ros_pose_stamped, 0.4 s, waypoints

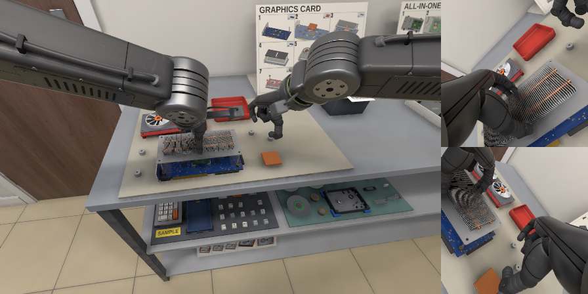R 463 -156 99, 0 0 -100, 94 35 0, 31, tips 13 9 91, 13 69 92, 5 37 62, -8 34 56, -18 33 50. L 470 -6 79, 0 0 -100, -100 -1 0, 53, tips 13 -6 105, 20 -72 106, 5 -72 105, -8 -34 48, -18 -35 43. Base. Camera 134 -12 386, 70 -10 -71, -14 -99 0
right_pose: {position: {x: 0.4632, y: -0.1560, z: 0.0986}, orientation: {x: -0.570, y: -0.822, z: 0.000, w: 0.002}}
right_gripper: {position: 0.0312}
right_thumb: {thumb_x: 0.0128, thumb_y: 0.0092, thumb_z: 0.0908}
right_index: {index_x: 0.0132, index_y: 0.0694, index_z: 0.0915}
right_middle: {middle_x: 0.0052, middle_y: 0.0367, middle_z: 0.0621}
right_ring: {ring_x: -0.0083, ring_y: 0.0337, ring_z: 0.0557}
right_little: {little_x: -0.0183, little_y: 0.0327, little_z: 0.0501}
left_pose: {position: {x: 0.4699, y: -0.0065, z: 0.0793}, orientation: {x: 0.712, y: -0.703, z: 0.000, w: 0.002}}
left_gripper: {position: 0.0532}
left_thumb: {thumb_x: 0.0129, thumb_y: -0.0061, thumb_z: 0.1047}
left_index: {index_x: 0.0198, index_y: -0.0719, index_z: 0.1056}
left_middle: {middle_x: 0.0051, middle_y: -0.0720, middle_z: 0.1055}
left_ring: {ring_x: -0.0080, ring_y: -0.0342, ring_z: 0.0482}
left_little: {little_x: -0.0181, little_y: -0.0345, little_z: 0.0433}
base: {forward: 0.0000, left: 0.0000, turn_left: 0.000}

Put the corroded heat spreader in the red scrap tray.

right_pose: {position: {x: 0.4635, y: -0.1548, z: 0.0982}, orientation: {x: -0.570, y: -0.822, z: 0.000, w: 0.001}}
right_gripper: {position: 0.0311}
right_thumb: {thumb_x: 0.0130, thumb_y: 0.0093, thumb_z: 0.0910}
right_middle: {middle_x: 0.0047, middle_y: 0.0366, middle_z: 0.0619}
right_ring: {ring_x: -0.0085, ring_y: 0.0337, ring_z: 0.0561}
right_little: {little_x: -0.0180, little_y: 0.0321, little_z: 0.0498}
left_pose: {position: {x: 0.4699, y: -0.0056, z: 0.0833}, orientation: {x: 0.712, y: -0.702, z: 0.000, w: 0.002}}
left_gripper: {position: 0.0384}
left_thumb: {thumb_x: 0.0137, thumb_y: -0.0210, thumb_z: 0.1037}
left_index: {index_x: 0.0191, index_y: -0.0635, index_z: 0.1053}
left_middle: {middle_x: 0.0050, middle_y: -0.0634, middle_z: 0.1042}
left_ring: {ring_x: -0.0090, ring_y: -0.0354, ring_z: 0.0470}
left_little: {little_x: -0.0179, little_y: -0.0348, little_z: 0.0430}
base: {forward: 0.0002, left: 0.0000, turn_left: 0.000}
